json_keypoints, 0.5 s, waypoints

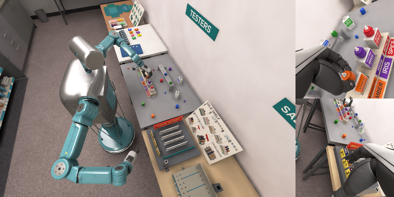R 280 -484 188, 0 0 -100, 51 86 0, 96, tips 15 -12 123, 21 106 124, 4 106 125. L 441 300 100, -1 1 -100, -95 32 1, 19, tips 16 -29 124, 24 -63 126, 7 -63 125. Base. Camera 380 -660 1114, 3 56 -83, 100 -9 -2
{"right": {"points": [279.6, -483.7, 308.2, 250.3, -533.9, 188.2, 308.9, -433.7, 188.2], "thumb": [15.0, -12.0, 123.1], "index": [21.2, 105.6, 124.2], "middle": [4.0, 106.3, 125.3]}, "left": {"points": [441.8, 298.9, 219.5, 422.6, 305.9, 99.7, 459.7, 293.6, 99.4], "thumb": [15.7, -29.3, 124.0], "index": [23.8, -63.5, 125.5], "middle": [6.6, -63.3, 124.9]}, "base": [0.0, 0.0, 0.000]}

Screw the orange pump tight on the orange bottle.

{"right": {"points": [280.0, -484.0, 308.0, 250.6, -534.0, 188.0, 309.3, -434.0, 188.0]}, "left": {"points": [442.3, 300.3, 218.8, 435.1, 310.6, 98.9, 449.0, 290.7, 98.7], "thumb": [17.1, -44.3, 119.6], "index": [22.7, -55.0, 123.2], "middle": [6.4, -56.5, 122.6]}}
